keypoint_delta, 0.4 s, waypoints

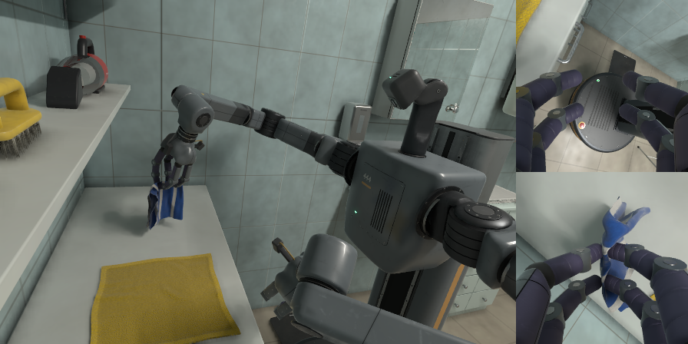R -257 398 894, -38 91 17, 74 41 -54, 0, tips 21 -6 176, 22 13 176, -22 9 176, -22 -9 177. L 128 491 562, -6 77 64, 73 -40 55, 45, tips 22 32 176, 22 -33 176, -22 -32 176, -22 32 176. Camera 1445, 4 35 94, 99 -11 0

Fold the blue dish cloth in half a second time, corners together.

R516500451530507520523505512t501526485i500463479m500464477r500536478 L500500500503498502497501498t500500500i500499500m500500500r500500500
